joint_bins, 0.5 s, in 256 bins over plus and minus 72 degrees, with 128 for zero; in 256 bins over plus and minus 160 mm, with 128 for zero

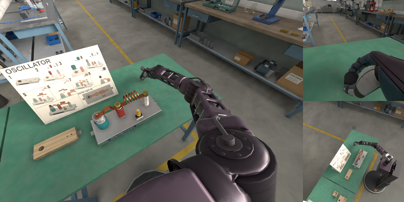R joints 54 44 -59 57 50 -30 73, 679 -318 878, 40 46 -79, 76 -65 1, 26, tips 12 20 104, 20 57 105, 5 59 106, -8 34 52, -17 33 47. Torso joints 691. Base. Head -32 52. Camera 115 -43 1405, 52 -33 -79, -53 -85 0

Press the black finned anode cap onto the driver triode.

137 133 126 161 122 105 142 33 128 131 127 128 126 128 127 127 128 128 128 125 127 128 125 128 128 128 128 128 128
